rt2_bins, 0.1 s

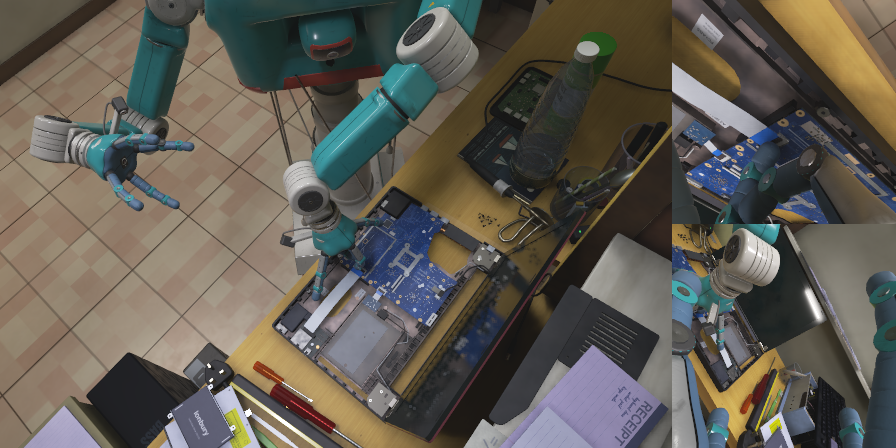R 433 -288 260, 43 90 -7, 88 -41 24, 126, tips 0 -73 123, 72 0 123, 0 72 123, -72 0 123. L 525 -6 23, 25 26 -93, -66 -66 -36, 0, tips 0 -23 85, 99 0 106, 0 -13 123, -95 0 108. Camera 891 16 870, -47 -5 -88, 9 99 -10

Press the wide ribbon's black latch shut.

0 128 128 128 128 128 128 0 128 128 128 128 128 128 128 128 128 128 128 128 128 128 127 128 128 128 254 128 128 128 128 128 128 128 128 128 128 128 128
